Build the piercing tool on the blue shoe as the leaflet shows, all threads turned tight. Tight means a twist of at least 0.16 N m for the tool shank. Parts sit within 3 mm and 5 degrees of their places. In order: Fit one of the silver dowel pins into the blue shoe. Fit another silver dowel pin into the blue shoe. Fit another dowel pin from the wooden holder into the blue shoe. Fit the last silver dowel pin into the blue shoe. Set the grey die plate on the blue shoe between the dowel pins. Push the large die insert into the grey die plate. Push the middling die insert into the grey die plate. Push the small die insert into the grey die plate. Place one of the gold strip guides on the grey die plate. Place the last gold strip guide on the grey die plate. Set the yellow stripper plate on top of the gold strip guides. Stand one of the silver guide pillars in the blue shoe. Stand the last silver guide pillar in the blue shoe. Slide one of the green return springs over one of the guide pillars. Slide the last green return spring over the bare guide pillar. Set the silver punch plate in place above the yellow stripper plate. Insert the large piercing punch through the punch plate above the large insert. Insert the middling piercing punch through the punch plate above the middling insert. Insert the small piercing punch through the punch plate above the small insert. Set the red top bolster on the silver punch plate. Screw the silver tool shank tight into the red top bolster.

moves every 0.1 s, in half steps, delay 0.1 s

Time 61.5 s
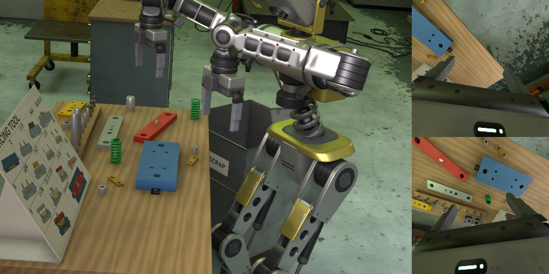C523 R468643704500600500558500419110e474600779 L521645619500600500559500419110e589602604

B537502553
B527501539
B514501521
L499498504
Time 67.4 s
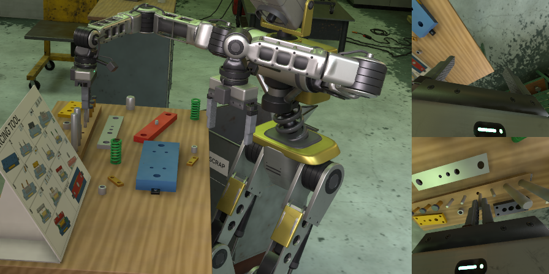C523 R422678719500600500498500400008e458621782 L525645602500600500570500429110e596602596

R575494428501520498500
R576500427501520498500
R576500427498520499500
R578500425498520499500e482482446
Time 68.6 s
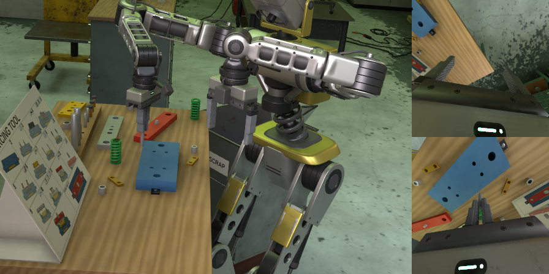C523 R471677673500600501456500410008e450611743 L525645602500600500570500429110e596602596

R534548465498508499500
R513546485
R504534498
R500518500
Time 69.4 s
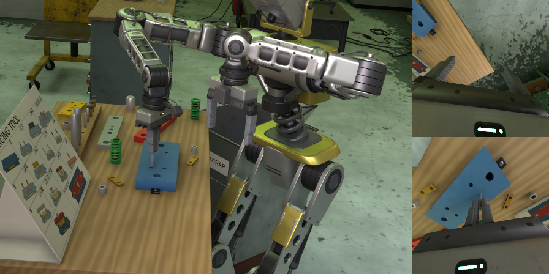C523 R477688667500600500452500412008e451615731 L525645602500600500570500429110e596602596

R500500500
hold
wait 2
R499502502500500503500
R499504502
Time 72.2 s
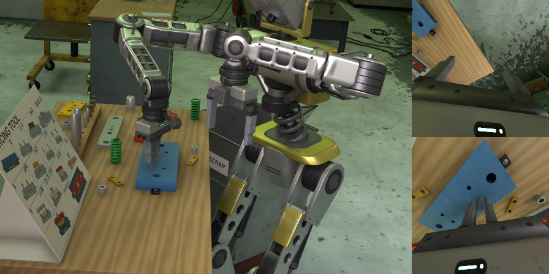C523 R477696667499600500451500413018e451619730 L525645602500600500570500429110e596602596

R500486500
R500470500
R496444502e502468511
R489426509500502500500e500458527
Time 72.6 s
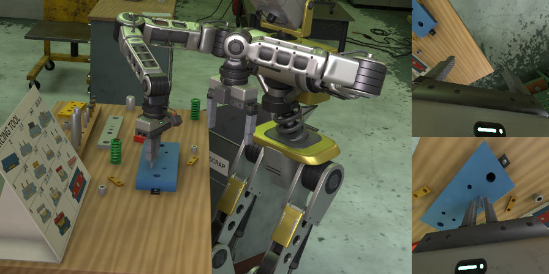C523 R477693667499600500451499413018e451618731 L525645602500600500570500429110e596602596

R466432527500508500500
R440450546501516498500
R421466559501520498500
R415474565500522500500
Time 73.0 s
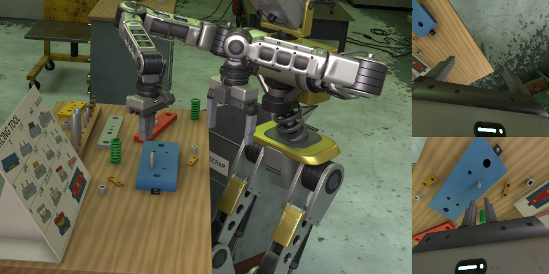C523 R470680672499600500446500416018e450611740 L525645602500600500570500429110e596602596

R412478565500524500500
R411478567500524500500
R411476567500522500500e511502567
R413476568500522500508e513502558
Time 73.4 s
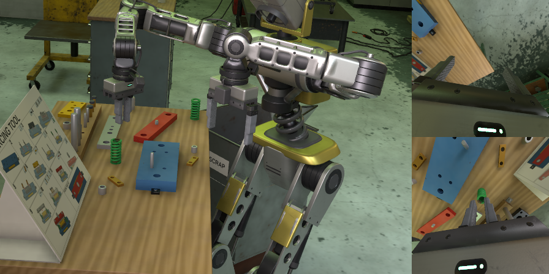C523 R451674686500600500432500426018e451613758 L525645602500600500570500429110e596602596

R414476566502522501500e513504551
R414478566502522501500e511508540
R412484565500522500500e512504535
R416496563500522500500e509506526
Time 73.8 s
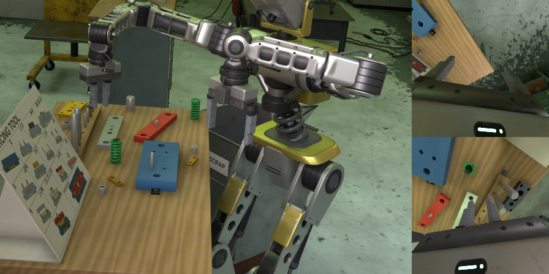C523 R433669700500600500421500438026e454614769 L525645602500600500570500429110e596602596

R436534548502516501500
R462572529502510501500
R482580512
R495566504
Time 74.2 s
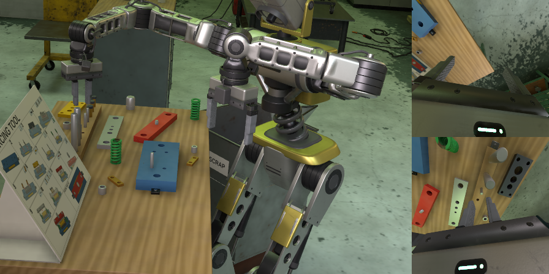C523 R419676710500600500414500448026e455617773 L525645602500600500570500429110e596602596

R500542500
R501522498
R501510498
hold
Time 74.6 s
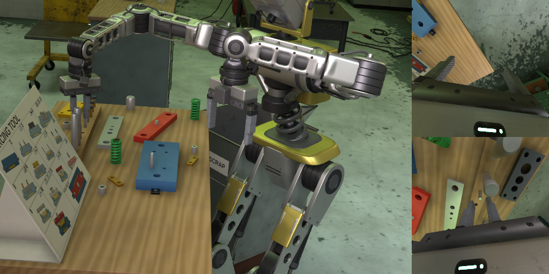C523 R418686711500600500414500449026e454620773 L525645602500600500570500429110e596602596

R500502500
hold
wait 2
R500512500
R500526500500502500500
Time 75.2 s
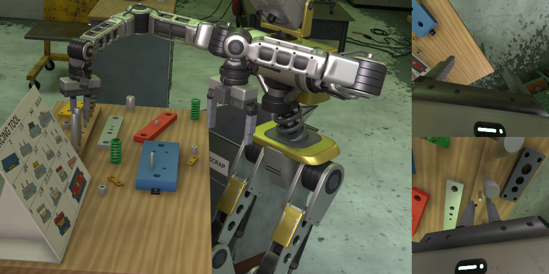C523 R418686711500600500414500449026e454620773 L525645602500600500570500429110e596602596

R500538500
R500542500
R500532500
R499518502
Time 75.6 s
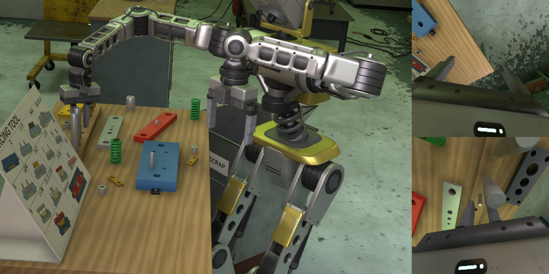C523 R419693711500600500414500449026e454622772 L525645602500600500570500429110e596602596

R500508500
R500504500
hold
R500500500498500499474
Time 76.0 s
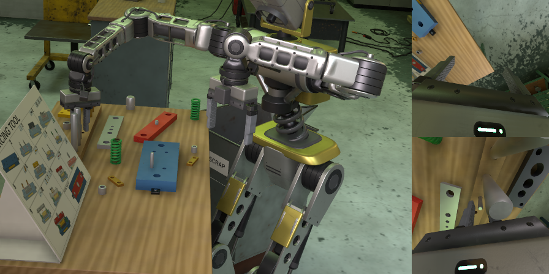C523 R418696711500600500414500449026e453622771 L525645602500600500570500429110e596602596

hold
R500500500500500500500
hold
R500498500
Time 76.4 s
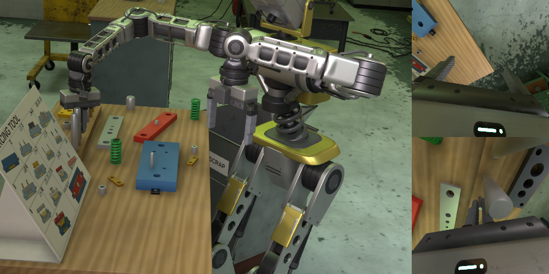C523 R418696711500600500414500449009e453622772 L525645602500600500570500429110e596602596

R500488500
R500476500
R500458500
R503442500
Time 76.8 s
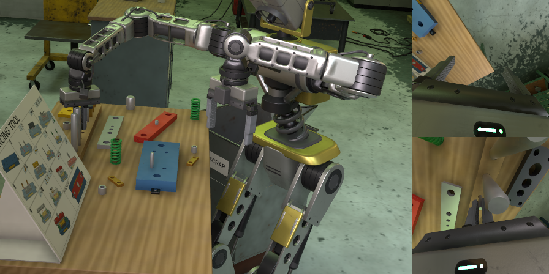C523 R418694711500600500414500449008e454622772 L525645602500600500570500429110e596602596

R514424498e506474509
R530418492
R562444482
R589480475
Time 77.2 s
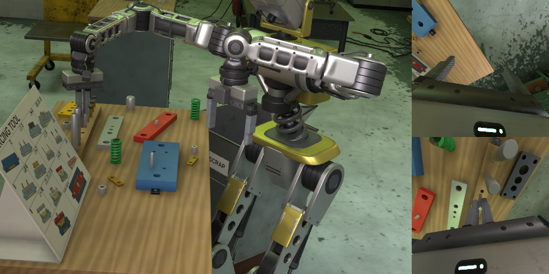C523 R421679710500600499414499449008e455617774 L525645602500600500570500429110e596602596

R601502471
R602508470
R604512471
R604512471
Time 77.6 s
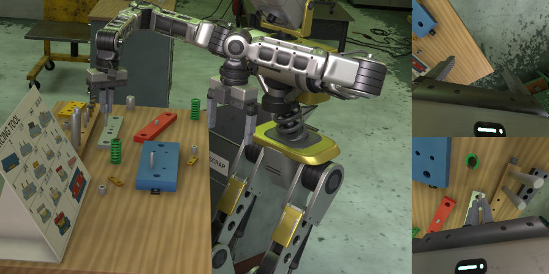C523 R441677705499600500414499449008e455617775 L525645602500600500570500429110e596602596

R605512469e489490470
R602514470e487484459
R596516472
R585520477
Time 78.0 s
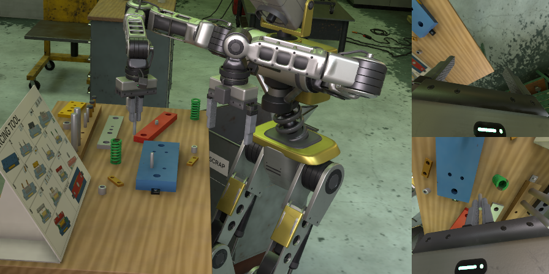C523 R464679698499600500414500449008e453615769 L525645602500600500570500429110e596602596

R559530483
R529538491
R510532497
R503520500
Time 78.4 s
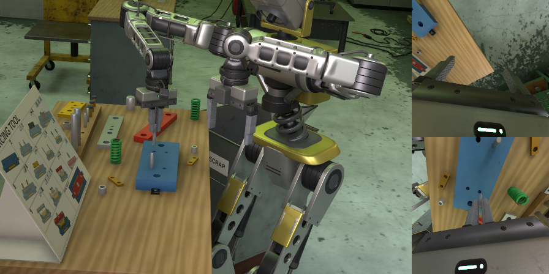C523 R477685695500600500414500449008e451616760 L525645602500600500570500429110e596602596

R500508500
hold
hold
R500500500
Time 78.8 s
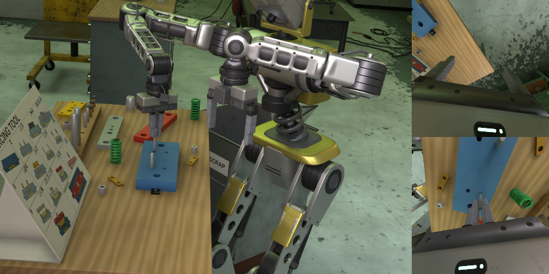C523 R477688695500600500414500449008e451617760 L525645602500600500570500429110e596602596

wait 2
R499504502
R499508502
R500510500
R500512500
R500514500
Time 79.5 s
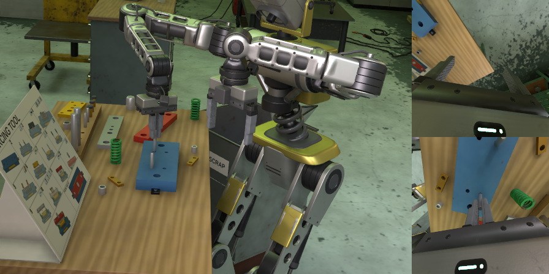C523 R477690695500600500414500449008e451617760 L525645602500600500570500429110e596602596

R500518500
R500526500
R499532502
R499532504
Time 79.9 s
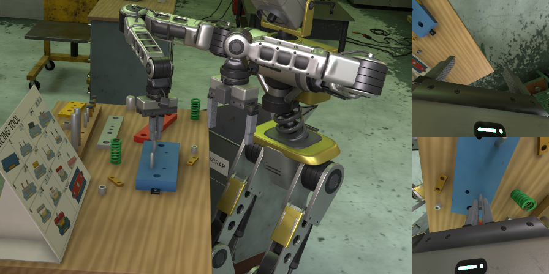C523 R477691695500600500414500449008e450618759 L525645602500600500570500429110e596602596

R498536506
R499540509
R499542509503500500500e499512492
R499540509e497508493
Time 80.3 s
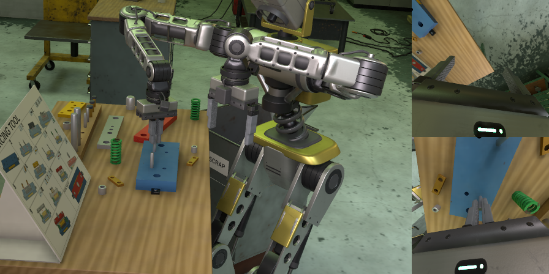C523 R477694695500600499414499449009e450620760 L526645602500600500570500429110e596602596

R500536507
hold
hold
hold
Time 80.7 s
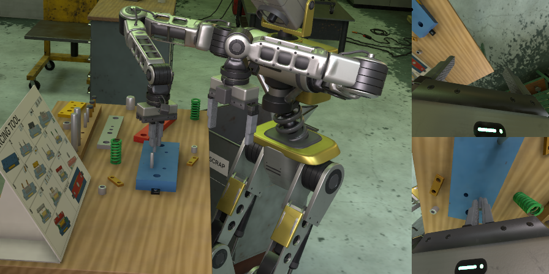C523 R477696695499600499414498449009e450620759 L526645602500600500570500429110e596602596

R499516504
R499506502504500498510
R497502500
hold
hold
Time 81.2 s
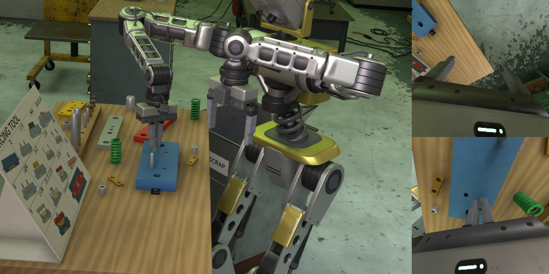C523 R477696695500600499414500449009e450620759 L525645602500600500570500429110e596602596

hold
hold
R503498500
R501488498
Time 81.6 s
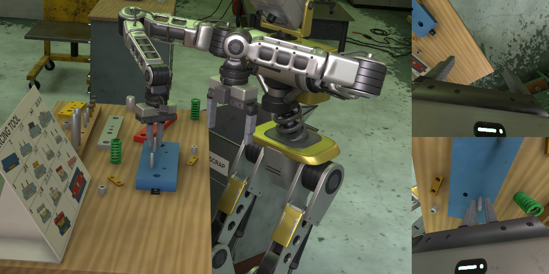C523 R477696695500600500414500449019e450620758 L525645602500600500570500429110e596602596

R500474500
R498450503
R491434509500502500500
R470440525503504502500
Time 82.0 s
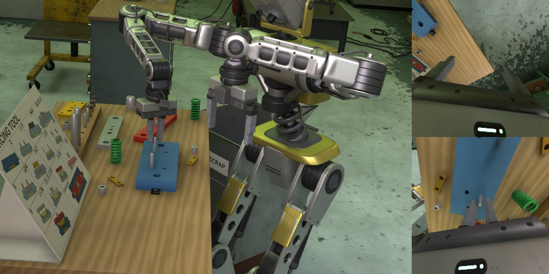C523 R477690695500600500414500449019e451618760 L525645602500600500570500429110e596602596

R448460546506506502500
R432480562508508503500
R423492570509510504500e526512567
R419498573511510505500e526512563
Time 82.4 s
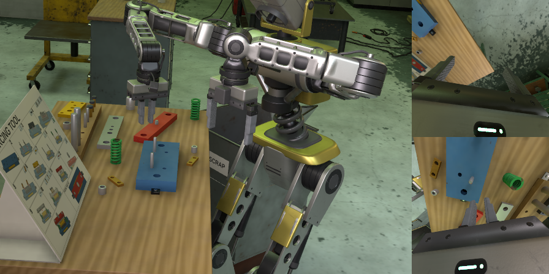C523 R467681703499600503412500452019e454617772 L525645602500600500570500429110e596602596

R419498573511510505500
R419498573511512505500
R419496573511512505507
R420496571509510504500
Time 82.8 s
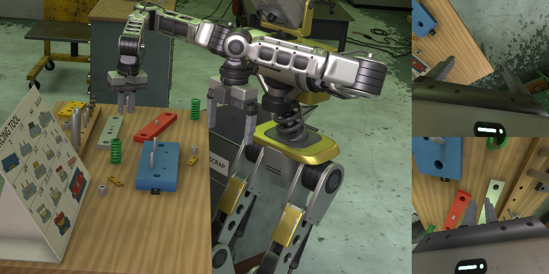C523 R450680719496599511409501460019e460620784 L525645602500600500570500429110e596602596

R420498571509510504500
R419498573511510505500
R420498571511510505500
R425500567509510504500
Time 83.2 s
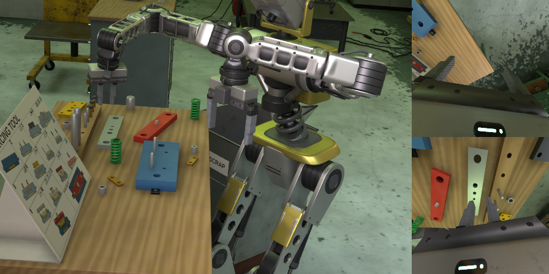C523 R433680734494598518406501467026e464623791 L525645602500600500570500429110e596602596

R433506560509508504500
R454520541508506503500
R476530520
R490526507
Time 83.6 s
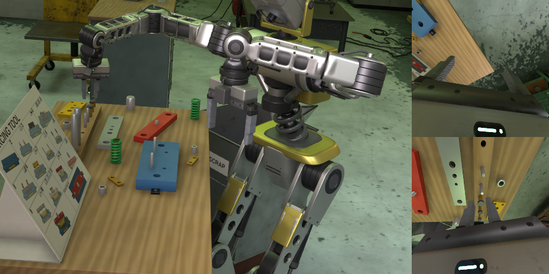C523 R419681747494597524404501473026e465624792 L525645602500600500570500429110e596602596

R496518502
hold
R501504498
R501502498
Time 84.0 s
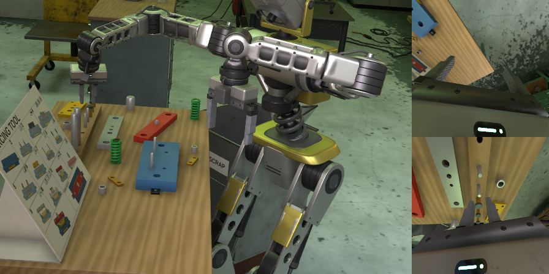C523 R418685748493597525404500473026e464624791 L525645602500600500570500429110e596602596

hold
hold
R501512498
R501528498
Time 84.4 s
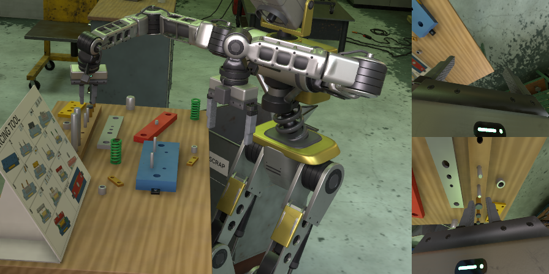C523 R418686747493597525404500473026e464624791 L525645602500600500570500429110e596602596

R500540500
R500544500
R500534500
R500520500
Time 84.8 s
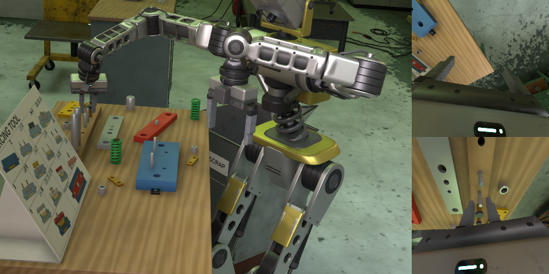C523 R418694747493597525404500473026e464625790 L525645602500600500570500429110e596602596

R501508498499500502500
R501504498
R500502500
hold
